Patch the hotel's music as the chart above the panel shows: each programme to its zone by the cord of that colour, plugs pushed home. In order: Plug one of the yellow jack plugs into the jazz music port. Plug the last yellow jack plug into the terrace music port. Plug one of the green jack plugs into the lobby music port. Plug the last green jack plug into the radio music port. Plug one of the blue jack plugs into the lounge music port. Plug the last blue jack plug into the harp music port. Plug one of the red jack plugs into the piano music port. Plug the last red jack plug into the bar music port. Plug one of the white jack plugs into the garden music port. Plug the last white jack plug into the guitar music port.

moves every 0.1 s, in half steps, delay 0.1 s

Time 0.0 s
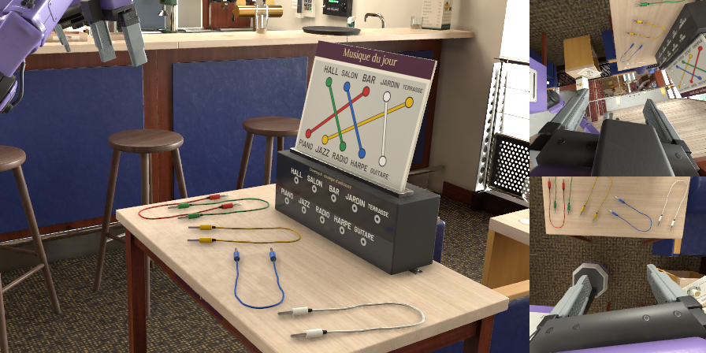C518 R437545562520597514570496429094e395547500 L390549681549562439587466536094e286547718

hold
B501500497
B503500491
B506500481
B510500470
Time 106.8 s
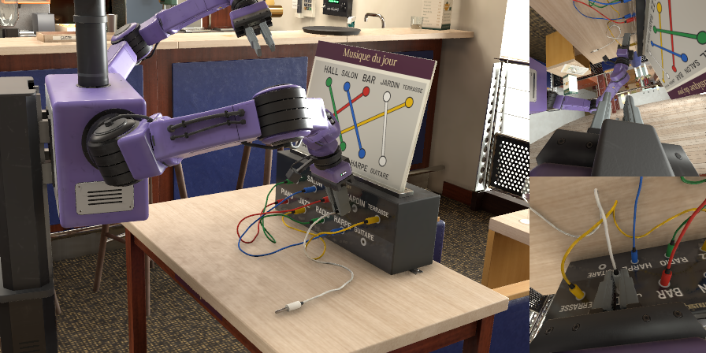C518 R550634613531593520447500585012e511559525 L504548659538562431592467520024e411553716

R518500509
R518500509
R520500511
R524500512
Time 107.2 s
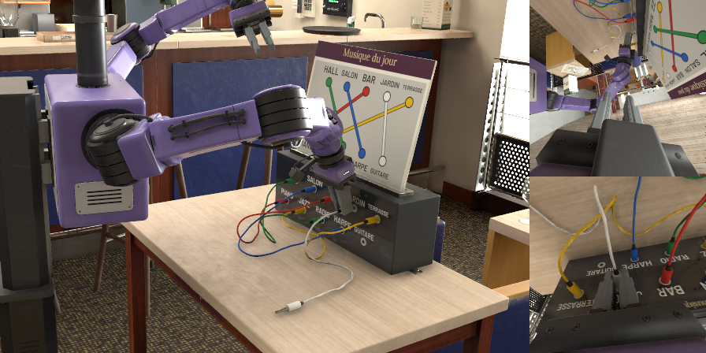C518 R552634614531593519447500585012e511560527 L503548659538562431592466520024e411553716

R527500514
R525500514
R520500511
hold
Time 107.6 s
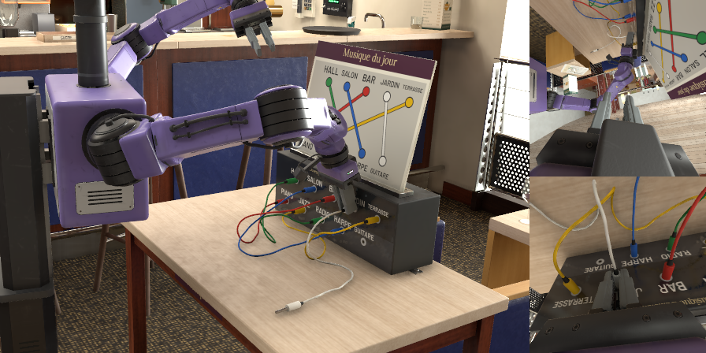C518 R554634616531593519447500585012e512560528 L504548659538562431592467520024e411553716

R513500506
R511500504
R506500501
R502500498
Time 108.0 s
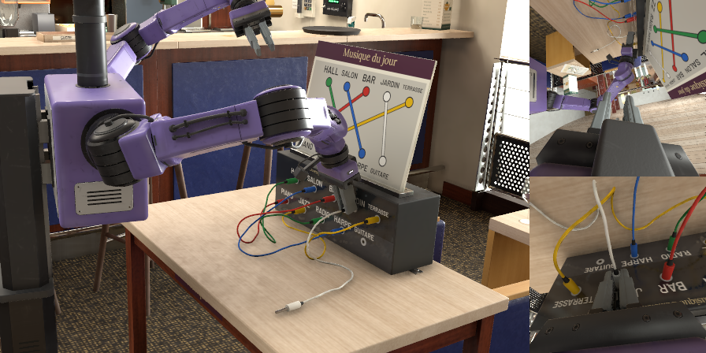C518 R554634616531593519447500585012e512560529 L503548659538562431592466520024e411553716

R500500498
hold
R500500498
hold
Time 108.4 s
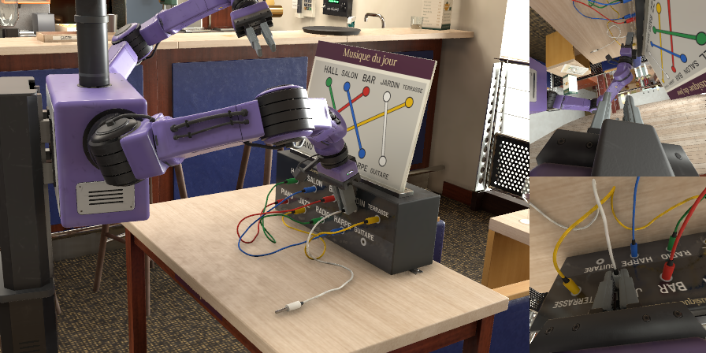C518 R554634616532593520447500585012e512560528 L504548660538562431592467520024e411553716

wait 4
R499500496
hold
hold
R499500496500502500511
hold
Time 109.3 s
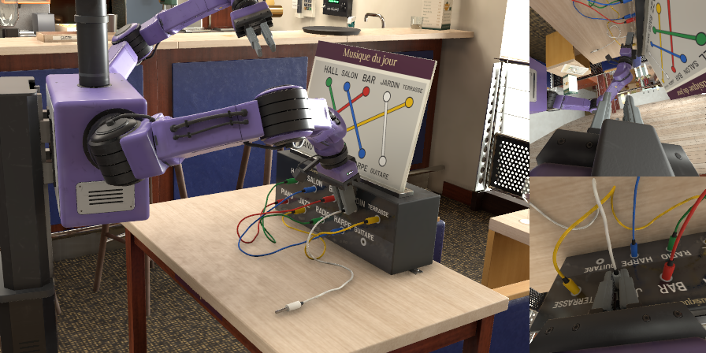C518 R554634616532593520447500585015e511560527 L504548660537562431592467520024e411553716

hold
hold
R498496500
R491478493500504500500
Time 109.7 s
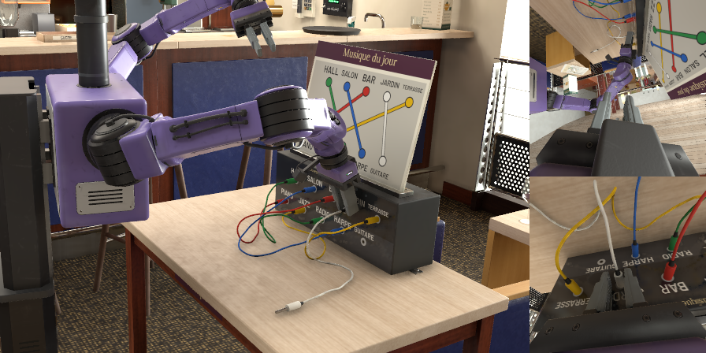C518 R554634615532593520447500585023e511560527 L504548659537562431592467520024e411553716

R479458483500514500500
R460446464500538500500
R440446445500564500500
R430462430500588502500
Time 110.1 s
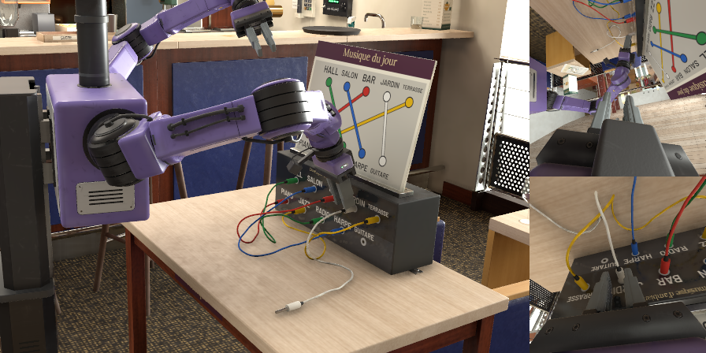C518 R552629613533593518453500588023e510557525 L504548659537562431592467520024e411553716

R430478418500602500506e481464483
R437494411500610500500
R444504406498614500500
R454510402498616500500
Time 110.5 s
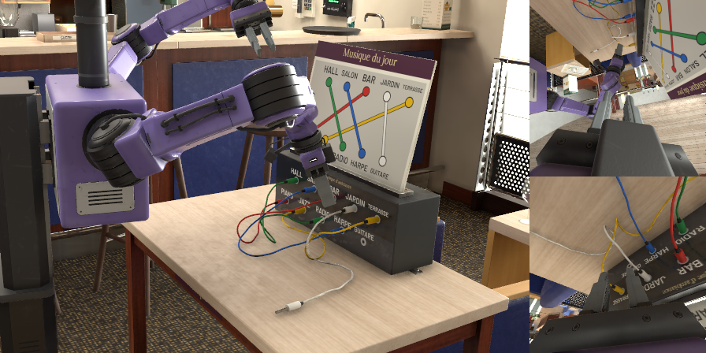C518 R541624602538593501499499600029e507551522 L504548660537562431592467520024e411553716

R459512399498616502500
R463516399498616500500
R467518396500616500500
R469520398500616500500
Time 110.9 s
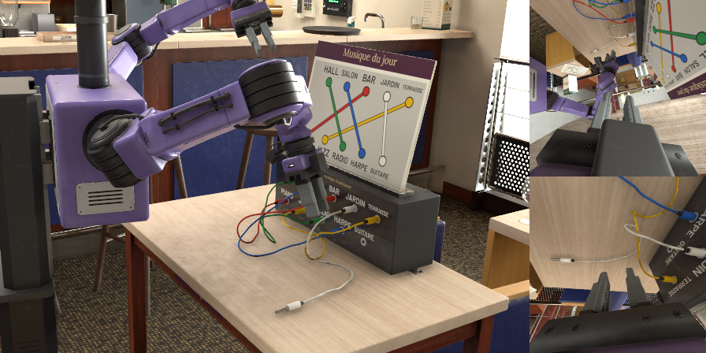C518 R534626587531593479557500582029e506549519 L504548660537562431592467520024e411553716

R471522395500616500500
R471524397498616502500
R471528399498616502500
R470532404498616502500e493548432
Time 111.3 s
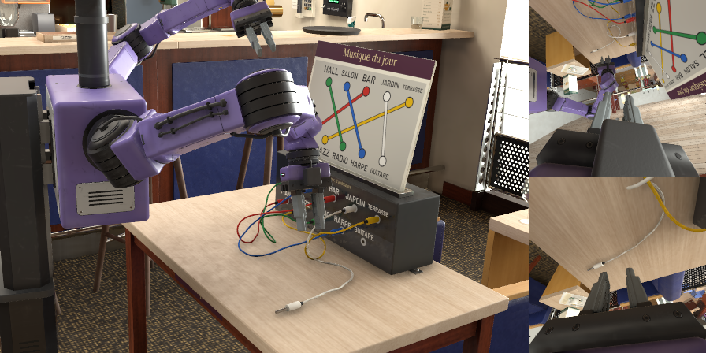C518 R529630569511593465596499528029e505551512 L504548660537562431592467520024e411553716

R471538408498614500500e488552425
R472548413498614500500
R475556421498610500500
R477566437500602502500
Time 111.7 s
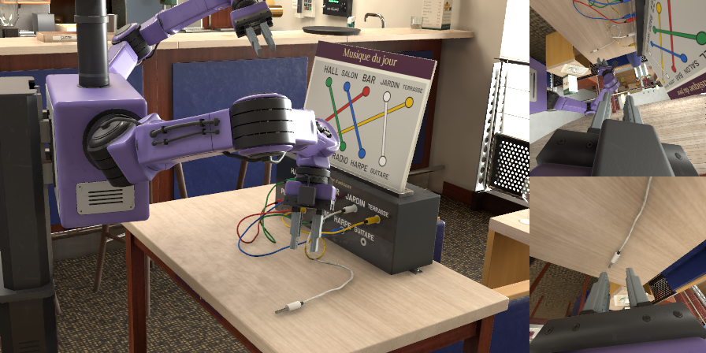C518 R525635557491593464597500474029e503559501 L504548660537562431592467520024e411553716

R482570452500590500500
R489570469500572500500
R493564481498556500500
R496546490498534500500
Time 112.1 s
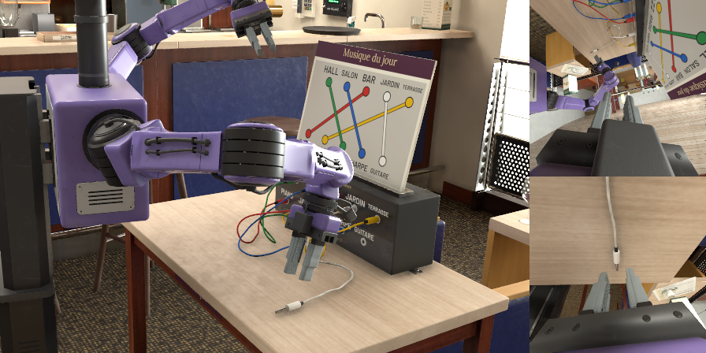C518 R522646548473593475569500427029e500568492 L504548659537562431592467520024e411553716

R497526496500518500500
hold
hold
hold
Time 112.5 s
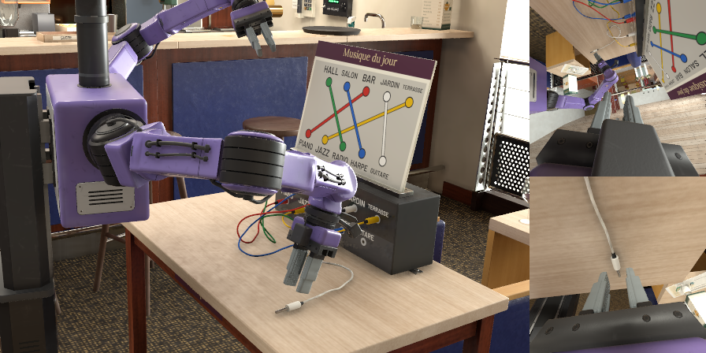C518 R521651547470593477560500420029e499571491 L504548660537562431592467520024e411553716

hold
hold
R500500502
hold
R501500504
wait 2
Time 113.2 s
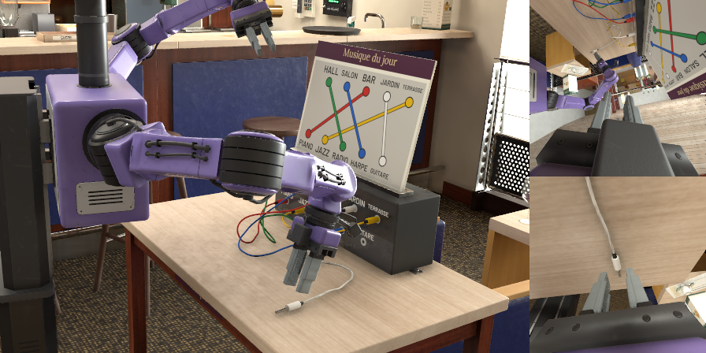C518 R521651547470593478560500420029e500571491 L504548659537562431592467520024e411553716

hold
hold
R498518498
R498536498
R498550498
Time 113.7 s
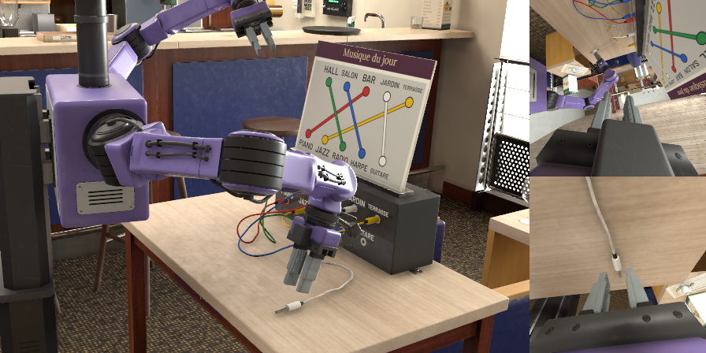C518 R521651548470593478560500420029e500571491 L504548659537562431592467520024e411553716

R498550500
R498540500
R498530500
hold
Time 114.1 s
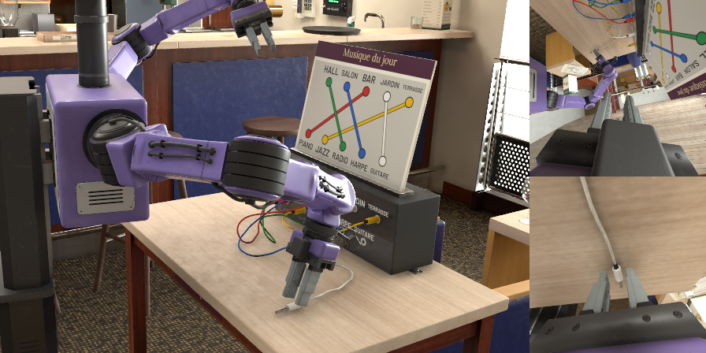C518 R521659548470593477560500420029e501574492 L504548659537562431592467520024e411553716

hold
hold
hold
R500500500500498500470
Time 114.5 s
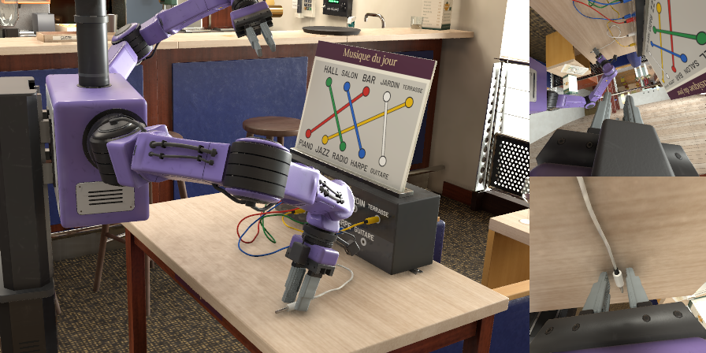C518 R521661548470593478560500420029e501574493 L504548659537562431592467520024e411553716

hold
hold
hold
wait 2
R498472498500496500500
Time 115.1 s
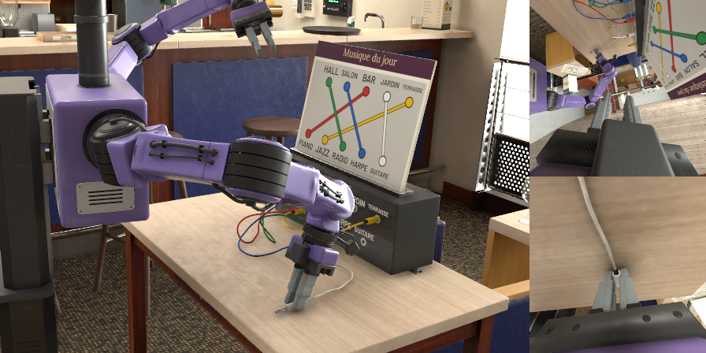C518 R521661548470593477561500421012e501574493 L504548659537562431592467520024e411553716

R494444499500488500500
R482408499500464500500
R470388501500438500500
R462390504498410500500
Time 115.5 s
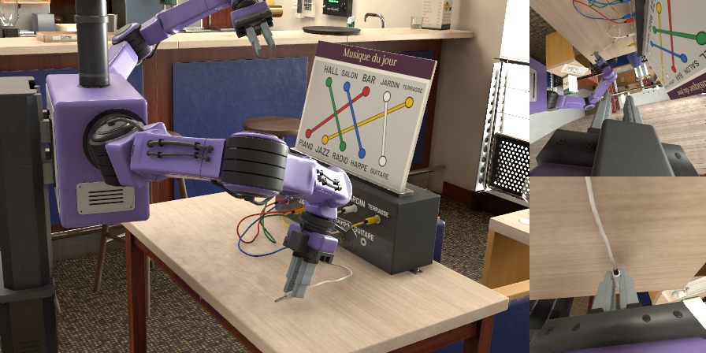C518 R520652547473593475568500427012e500571491 L504548659537562431592467520024e411553716

R461402510498392500500
R467424520498382500500e494444515
R478438528498378500500e497448521
R488450536498378500500e500454524
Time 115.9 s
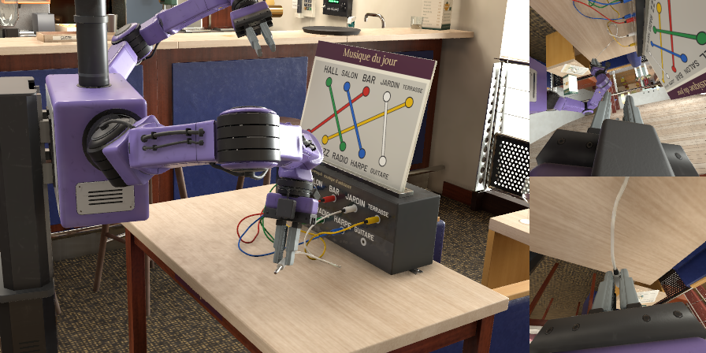C518 R515639549488593465594500466012e498562491 L504548659537562431592467520024e411553716

R499456545498378500500
R509462555498378500500
R517466564500378500500
R524470571500378500500
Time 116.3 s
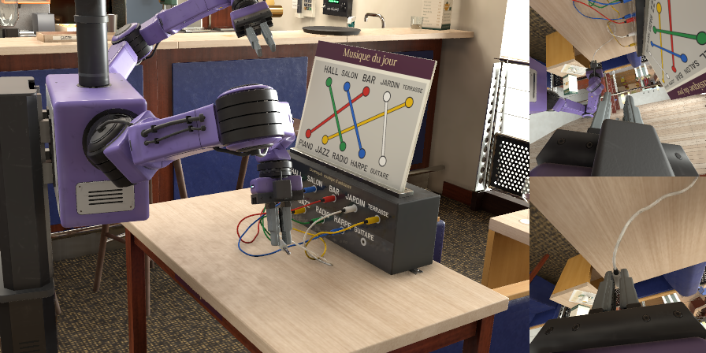C518 R514631555512593464595500530012e498555495 L504548659537562431592467520024e411553716

R531472578500378500500
R540476585500378500500
R547480592500378500500
R559486598500378500500
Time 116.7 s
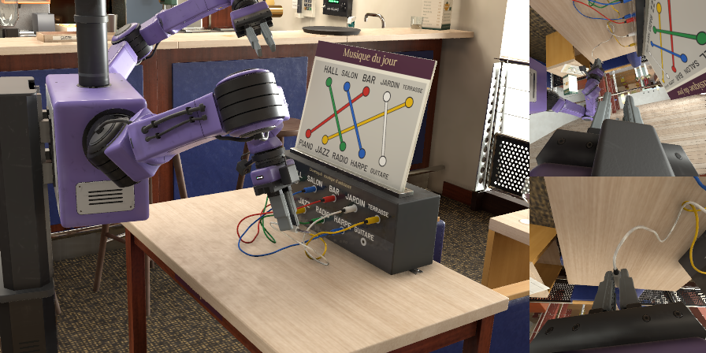C518 R519626568532593481550500586012e498550499 L504548659537562431592467520024e411553716

R570492606502378500500e514512514
R590504615502382500500e527524526
R609520620502388500500
R622548616502406500500
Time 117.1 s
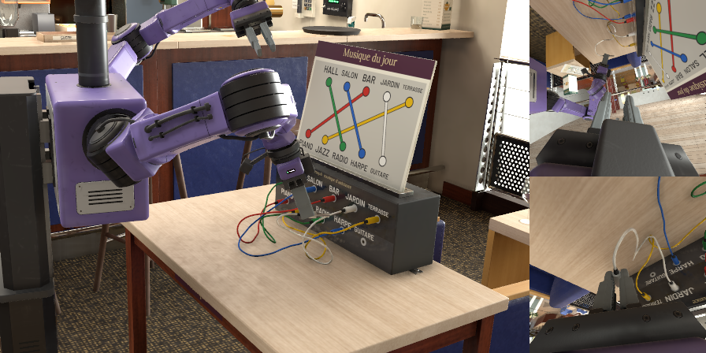C518 R528625582537593501496501600012e500550502 L504548659538562431592467520024e411553716

R624574603502426500500
R602600578502450500500
R573614551504470497500
R541610528
